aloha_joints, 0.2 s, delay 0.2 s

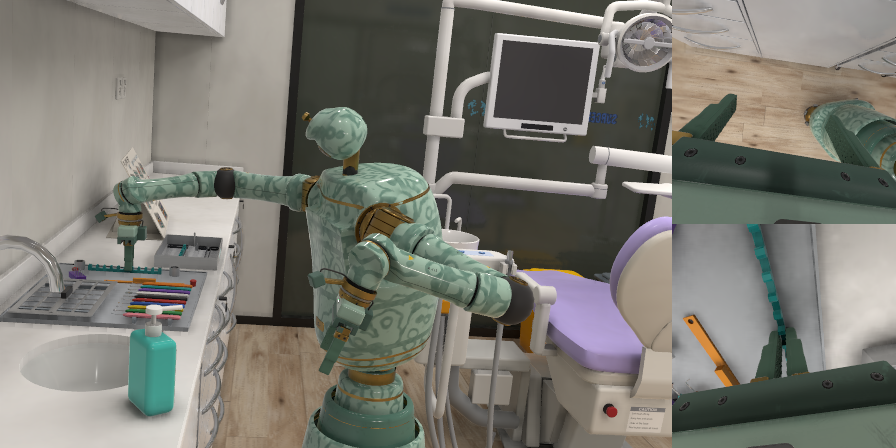R joints 101 51 -94 70 123 -103 66, 597 -400 29, -1 0 -100, -25 -97 0, 7. L joints -54 56 79 139 121 -103 28, 304 445 82, 32 -12 -94, -34 -94 0, 110. Torso joints 231. Base. Camera 784 1687 600, -35 -92 -19, -94 34 9
[-0.939, 0.971, 1.373, 2.426, 2.116, -1.799, 0.487, 1.00, 1.770, 0.891, -1.638, 1.224, 2.154, -1.804, 1.153, 0.07, 0.231, 0.000, 0.000, 0.000]

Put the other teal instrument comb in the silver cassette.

[-0.939, 0.969, 1.374, 2.426, 2.117, -1.799, 0.486, 1.00, 1.826, 0.900, -1.637, 1.238, 2.206, -1.878, 1.197, 0.00, 0.231, 0.000, 0.000, 0.000]
